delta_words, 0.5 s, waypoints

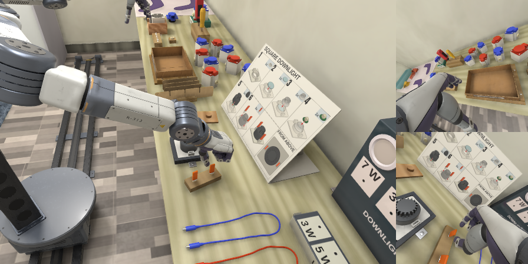R 72 582 530, 1 100 0, 89 -1 45, 14, tips 15 26 124, 15 67 125, 6 44 74, -10 40 66, -21 39 59. L -241 412 1192, 0 100 0, -68 0 -73, 96, tips 15 12 123, 21 -106 124, 4 -106 125, -13 -107 122, -28 -104 102. Base. Camera 1468, 3 67 75, 100 -4 0

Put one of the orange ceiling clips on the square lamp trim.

R down 28 away 2 tipaway 0 open 1t500500500i499500501m500500500r500500500l500500500 L right 0 B500500500
